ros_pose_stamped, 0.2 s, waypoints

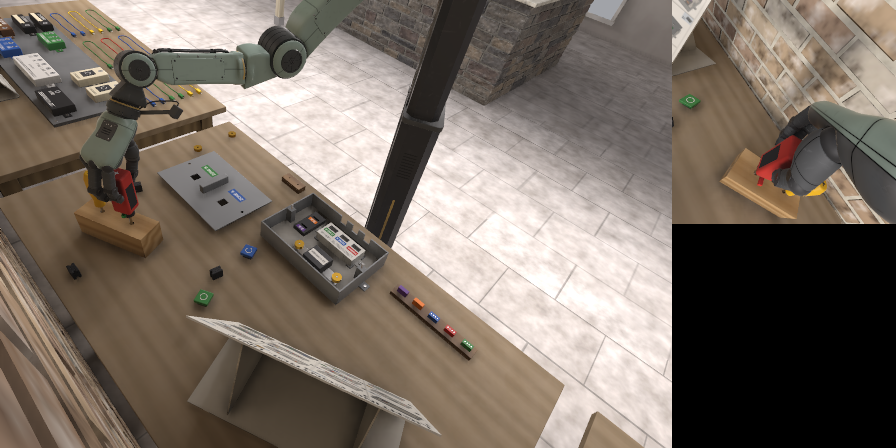R 510 595 189, 4 -1 -100, 10 100 0, 36, tips 15 27 148, 31 81 150, 9 84 150, -14 51 67. Base. Camera -19 1152 835, 5 -70 -71, -96 -24 17
pose: {position: {x: 0.5102, y: 0.5953, z: 0.1887}, orientation: {x: 0.048, y: 0.999, z: -0.002, w: 0.020}}
gripper: {position: 0.0356}
thumb: {thumb_x: 0.0149, thumb_y: 0.0275, thumb_z: 0.1481}
index: {index_x: 0.0310, index_y: 0.0806, index_z: 0.1495}
middle: {middle_x: 0.0085, middle_y: 0.0837, middle_z: 0.1501}
ring: {ring_x: -0.0143, ring_y: 0.0514, ring_z: 0.0671}
base: {forward: 0.0000, left: 0.0000, turn_left: 0.000}

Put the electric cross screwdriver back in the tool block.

pose: {position: {x: 0.5095, y: 0.5950, z: 0.1853}, orientation: {x: 0.048, y: 0.999, z: -0.003, w: 0.017}}
gripper: {position: 0.0208}
thumb: {thumb_x: 0.0188, thumb_y: 0.0594, thumb_z: 0.1382}
index: {index_x: 0.0293, index_y: 0.0664, index_z: 0.1461}
middle: {middle_x: 0.0075, middle_y: 0.0672, middle_z: 0.1439}
base: {forward: 0.0009, left: 0.0000, turn_left: 0.000}
